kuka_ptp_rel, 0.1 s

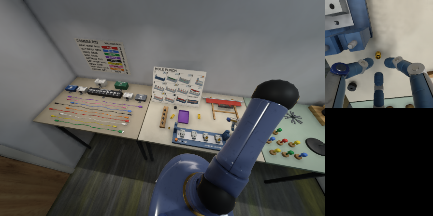R joints 22 44 -15 101 17 37 -8, 454 -265 65, 0 -1 -100, 77 -63 0, 24, tips 0 -20 147, 17 10 146, -17 10 147. Torso joints 573. Base. Camera 14 164 791, 61 11 -79, 18 -98 0

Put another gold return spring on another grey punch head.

PTP_REL {A1 0.09, A2 0.26, A3 0.10, A4 -0.01, A5 0.07, A6 -0.25, A7 -0.07}
